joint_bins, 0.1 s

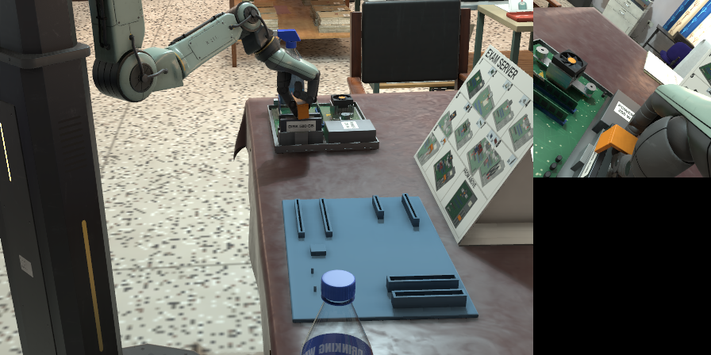R joints -5 -5 110 -28 -76 46, 530 -47 861, 3 -3 -100, 75 -66 5, 0, tips 18 48 145, 24 59 146, 8 54 75, -13 52 67. Torso joints 730. Base. Camera -669 -1157 1398, 64 66 -40, 71 -70 -2

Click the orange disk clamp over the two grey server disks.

128 128 130 128 126 127 0 128 128 128 128 128 128 128 128 128 128 128 128 128 128 128 128
